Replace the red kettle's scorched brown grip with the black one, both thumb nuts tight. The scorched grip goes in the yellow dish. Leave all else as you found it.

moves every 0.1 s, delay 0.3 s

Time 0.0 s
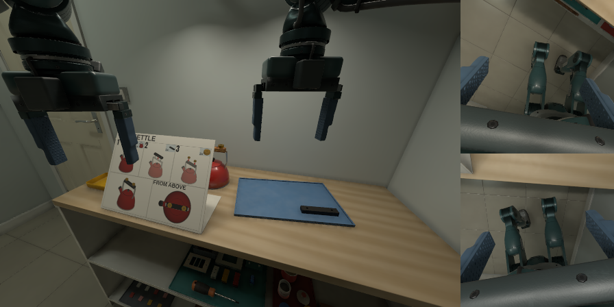C523 R527520318500600500600500501110e581481267 L443525305500600500600500502110e392492255 E499522

hold
R500498500 L500498500
R500494500e500494500 L500494500e500494500
R500488500e500487500 L500488500e500488500
R500483500e500482500 L500483500e500482500
R500479500e500480500 L500479500e500480500
R500474500e499479500 L500474500e502478500
R500476500e499479500 L500476500e501478500
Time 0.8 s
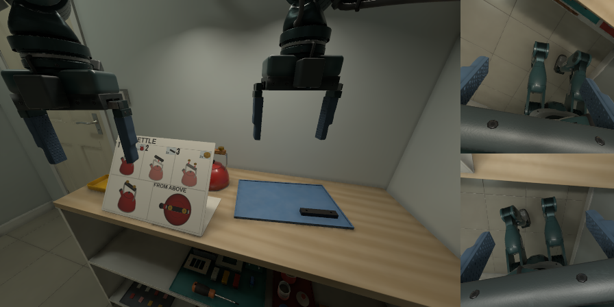C523 R527520318500600500600500501110e581481267 L443525305500600500600500502110e392492255 E499522

R500478500e500479500 L500479500e500479500
R500480500e500479500 L500480500e500479500
R500480500e500480500 L500480500e500479500
R500479500e500480500 L500479500e500479500
R500479500e500479500 L500479500e500479500
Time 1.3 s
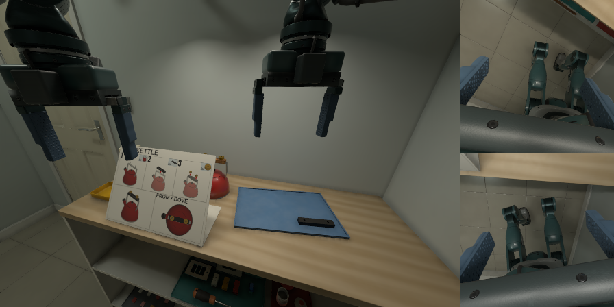C523 R527518318500600500600500501110e580481267 L443524305500600500600500502110e393491255 E499522

R500480500e500479500 L500480500e500479500
R500480500e500479500 L500480500e500479500
R500481500e500480500 L500480500e500480500
R500480500e500480500 L500480500e500480500
R500480500e500480500 L500480500e500480500
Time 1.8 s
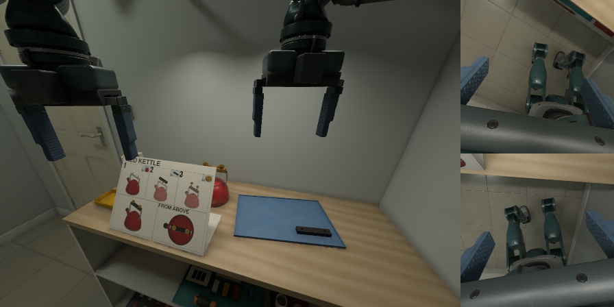C523 R527518318500600500600500501110e580481267 L443524305500600500600500502110e393491255 E499522

R500480500e500480500 L500480500e500480500
R500480500e500480500 L500480500e500480500
R500482500e501480500 L500482500e499481500
R500486500e502480500 L500486500e498482501
R500492500e502487500 L500492500e498488500
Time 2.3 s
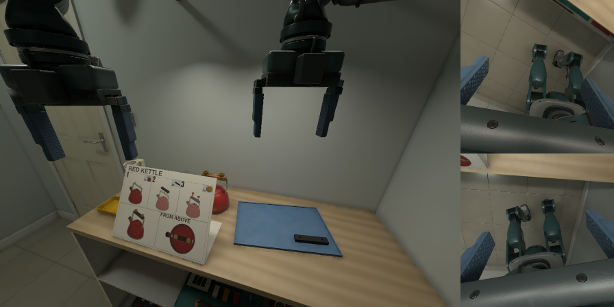C523 R527518318500600500600500501110e580481267 L443524305500600500600500502110e393491255 E499522

R500497500
hold
hold
hold
hold
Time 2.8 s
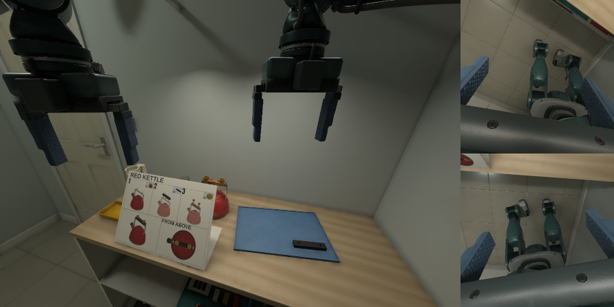C523 R527520318500600500600500501110e581481267 L443526305500600500600500502110e392492255 E499522

B502503501
B505507501
B508511502
B510515503
B512519504
B515522504
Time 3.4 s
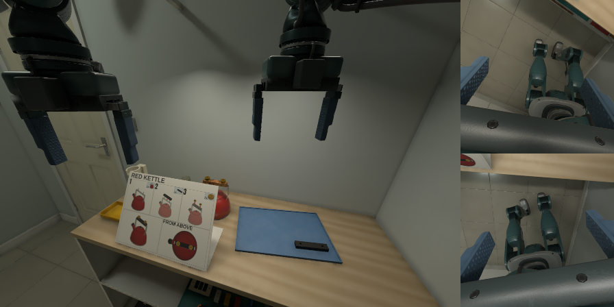C523 R527520318500600500600500501110e581481267 L443525305499600500600501502110e392492255 E499522

B517525504
B519528505
B521531506
B523533507
B524535507
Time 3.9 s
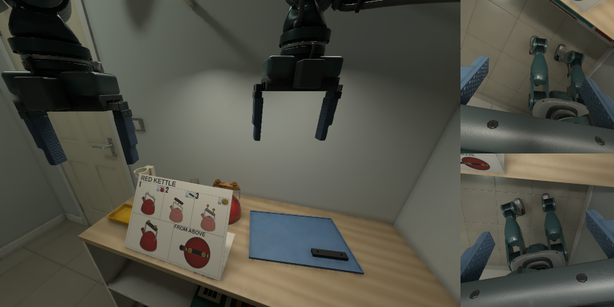C523 R527520318500600500600500501110e581481267 L443525305499600500600501502110e392492255 E499522

B524536507
B525537507
B526537507
B526537507
B524537507
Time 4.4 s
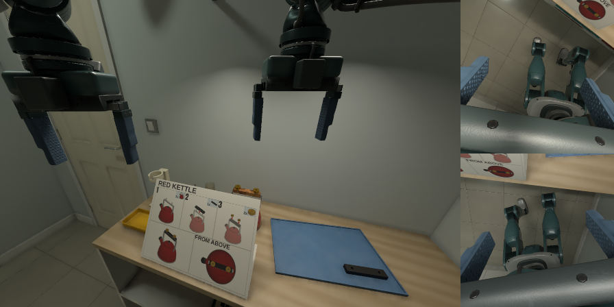C523 R527520318500600500600500501110e581481267 L443525305500600500600500502110e392492255 E499522

B524536507
B523534506
B522532506
B520530506
B519528505
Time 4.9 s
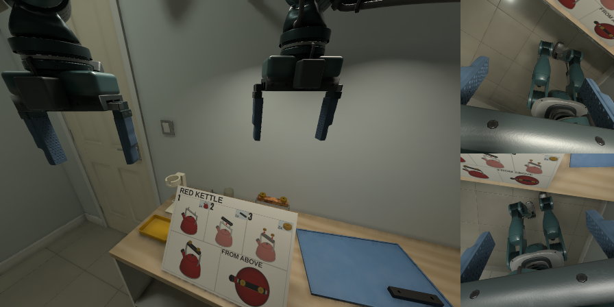C523 R527520318500600500600500501110e581481267 L443525305500600500600500502110e393492255 E499522

B517525504
B515521504
B512517504
B510514503
B507511502
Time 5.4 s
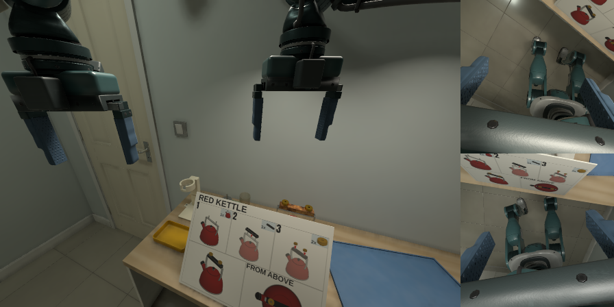C523 R527520318500600500600500501110e581481267 L443526305500600500600500502110e393492254 E499522

B504506501
hold
hold
hold
hold
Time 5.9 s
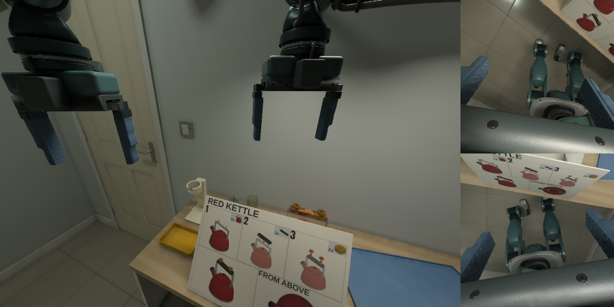C523 R527520318500600500600500501110e581481267 L443525305500600500600500502110e393492254 E499522

hold
E490506
E465522
E433542
E407558
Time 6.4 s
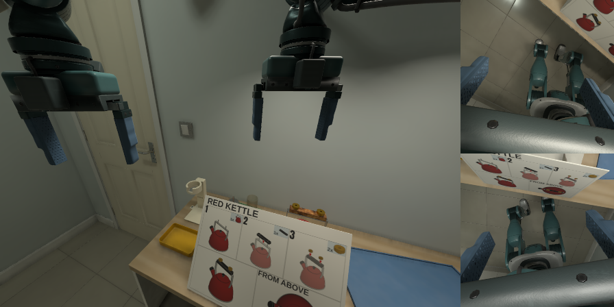C523 R527520318500600500600500502110e580481268 L443525304500600500600500503110e392491254 E498523

E396564
E406558
E435540
hold
hold
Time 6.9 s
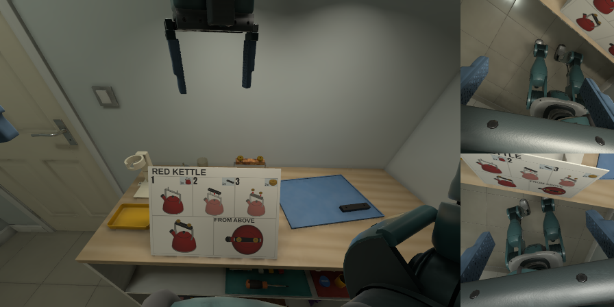C539 R483513323500600500589500545110e553474301 L413518274499600500588500547110e390484206 E472539

hold
hold
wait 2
R500504504500508500500
R501509509500519500493
R502515515500533500500e502505507
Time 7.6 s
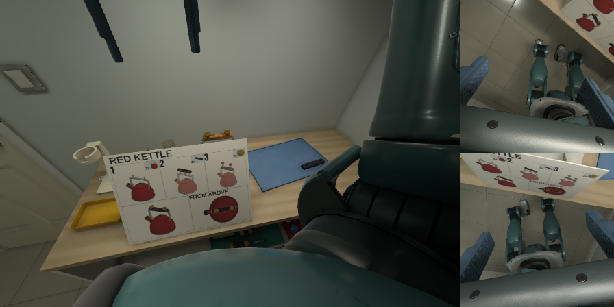C544 R471511321500600500583500556110e544473308 L408517264499600500582500557110e393483194 E466543

R502520521500544500490e503510514
R502524524500550500500e503512516
R502524524500552500495e502511514
R502524524500553501500e502512513
R502524524500552500495e501514514
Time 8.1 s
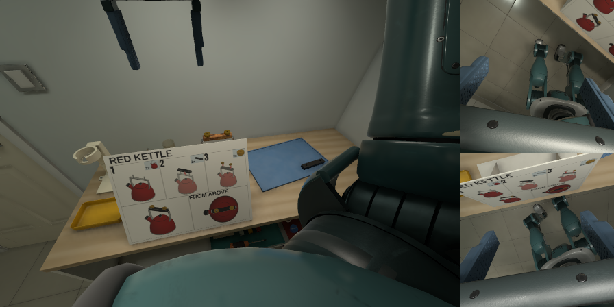C544 R472519329500600500600500502098e545476313 L408517264499600500582500557110e393483194 E466543

R502524524500552500500e500515515
R502524524500552500495e500513514
R502524524500552500500e500513513
R502523524500552500495e500516514
R502523524500552500500e500518514
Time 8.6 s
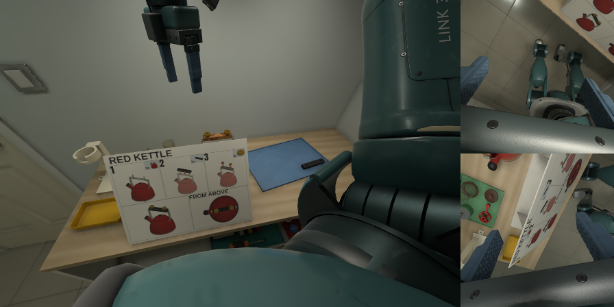C544 R473533342500600500555500416084e545483321 L408516264499600500582500557110e393483194 E466543

R502524524500552500495e499515512
R502524524500553500500e498516511
R502524524501553500495e498517511
R502524524500552500500e497518511
R502524524500552500495e496516510
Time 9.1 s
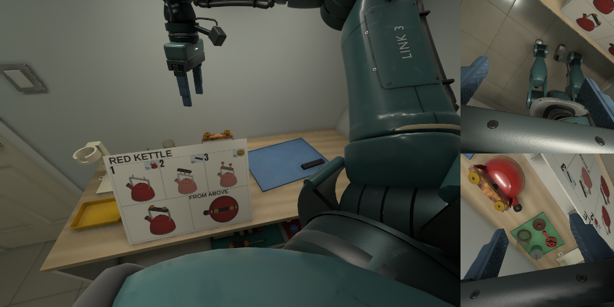C544 R475546356500600499459499409073e544493328 L408517264499600500582500557110e393483194 E466543

R502524524500553500500e495516510
R502524523500552500495e495515508
R502525520500553500500e495516508
R500524515500551500495e496515507
R500524511500552500500
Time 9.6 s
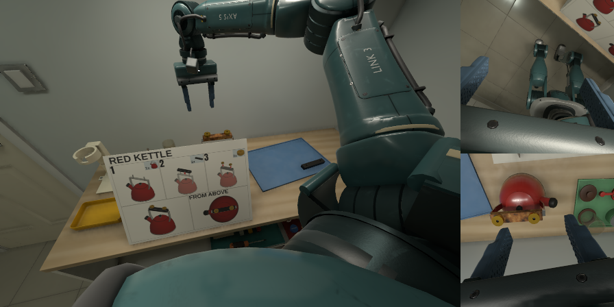C544 R476560369500600499401500486059e542502334 L408517264499600500582500557110e393483194 E466543

R500524508500552500495e498512505
R500524506500552500500e498513505
R500524506500553500496e497512504
R499524506500552500500
R499522506500548500500
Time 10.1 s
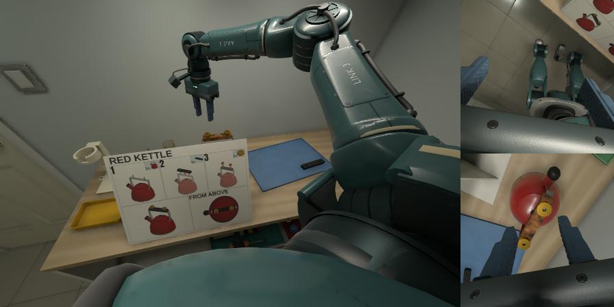C544 R476574376500600500435500576048e540509337 L408517264499600500582500557110e393483194 E466543

R500516505500537500500
R500511503500524500500
R500505501500512500500
R500501500500503500497
R500500500500500500500
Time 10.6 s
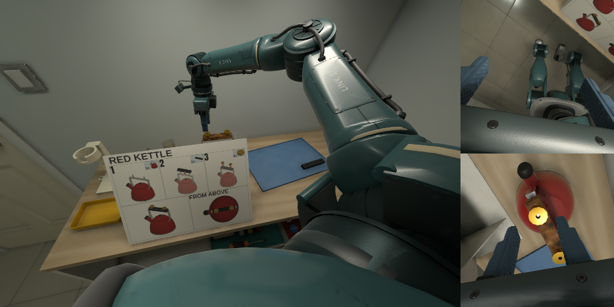C544 R476584379500600500513500599044e537513338 L408516264499600500582500557110e393483194 E466543

hold
hold
hold
R500508500500500500496
R499515499500500500494
R499515499
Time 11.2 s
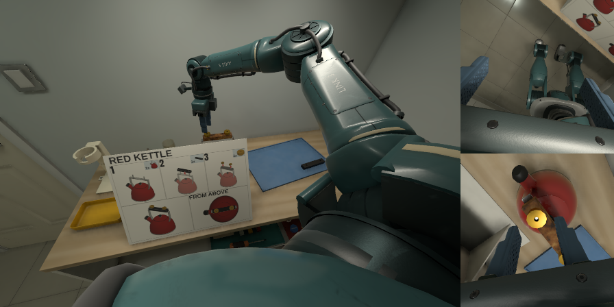C544 R476585379500600500520500598041e537513338 L408516264499600500582500557110e393483194 E466543

R500512500
R500509500
R500506500
R500504500
R500502500500499500486
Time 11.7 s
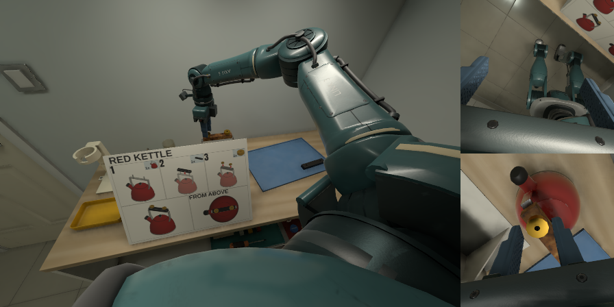C544 R476592379500600500520500598035e536516339 L408516264499600500582500557110e393483194 E466543

R500501500500497500500
R500500500500492500500
R500500500500473500500
R500500500500455500500
R500500500500448500494
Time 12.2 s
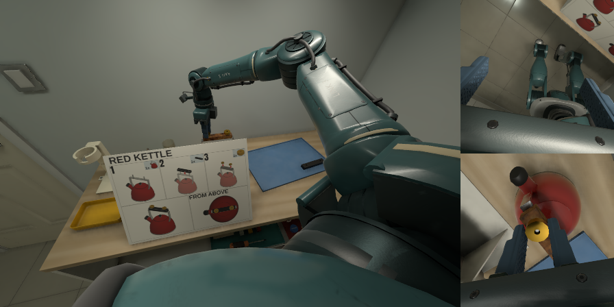C544 R476593379500600500514500599026e536517339 L408516264499600500582500557110e393483194 E466543

R500500500500446500500
R500500500500446500500
R500500500500445501500
R500500500501445501500e503502501
R500500500501445500500
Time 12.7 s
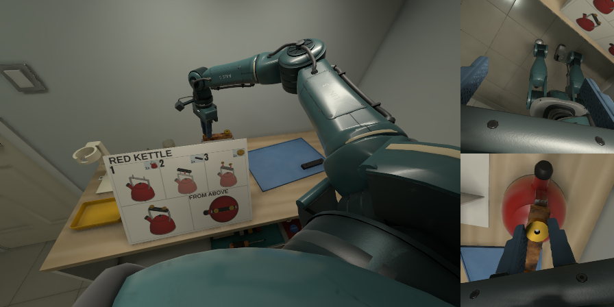C544 R476593379500600500427500568025e538520340 L408516264499600500582500557110e393483194 E466543

R500500500501445500500
R500500500500446500500
R500500500500445500500
R501500500500446500500
R501500500500446500500
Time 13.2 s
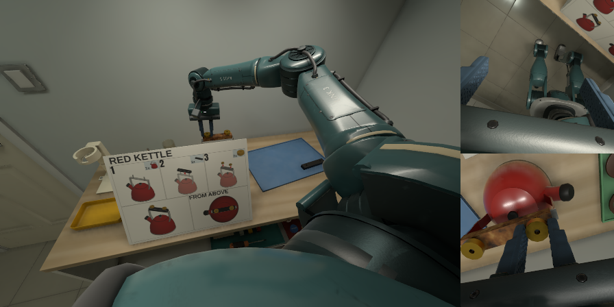C544 R476594379500600500404500471025e539523340 L408517264499600500582500557110e393483194 E466543

R501500500500446500500e501501500
R501500500500446500500
R500500500501445501500
R500499501501445501500
R500499501500445500500
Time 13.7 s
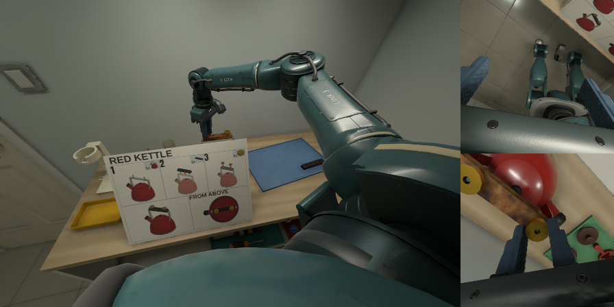C544 R476594379501600500477500403025e539525341 L408517264500600500582500557110e393483194 E466543

R501499501501446500500
R501500500501445500500
R500500500501445500500e500499500
R500500500501446500500
R500499500501445500500
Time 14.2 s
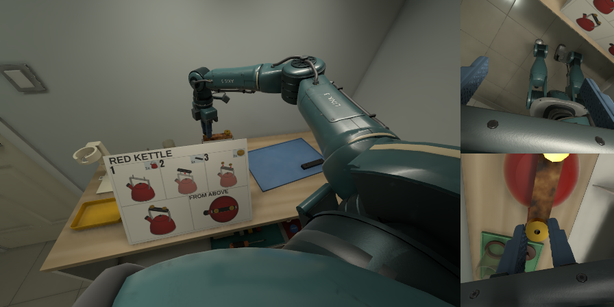C544 R476594379500600500573500431025e541527341 L408517264500600500582500557110e393483194 E466543

R500499500500446500500
R500499500500446500500
R500499500501449500500
R500499500501469500500
R500500500500489500500
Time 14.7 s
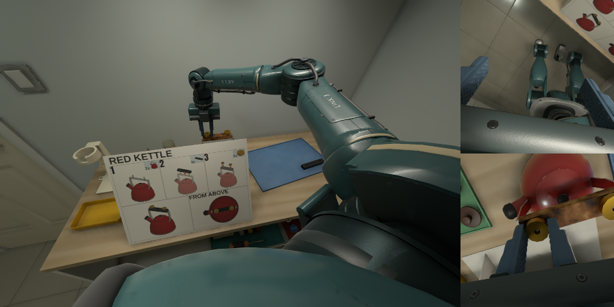C544 R476594379500600500596500528025e541529341 L408517264499600500582500557110e393483194 E466543

R500500500500498500500
hold
R500500500500501500510
R500500500500503500500
R500500500500509500500
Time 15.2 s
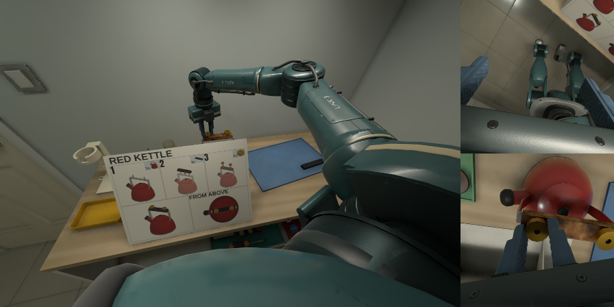C544 R476594379500600500584500554025e541529341 L408517264499600500582500557110e393483194 E466543

R500500500500527500500
R500500500500545500500e498496500
R500500500499553500500
R500500500499555500500
R500500500500555500500
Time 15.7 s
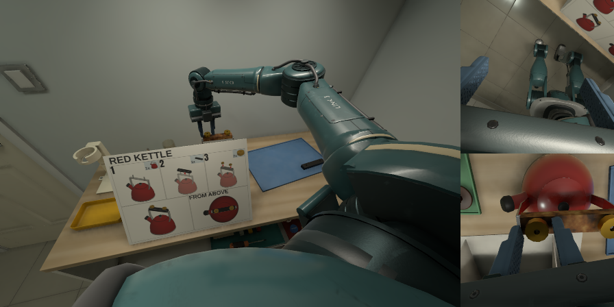C544 R476594379500600500599500517035e541528341 L408517264499600500582500557110e393483194 E466543

R500500500500554500500e499494499
R500500500500554500500
R500500500500554500500
R500500500500555500500
R500500499499555500500
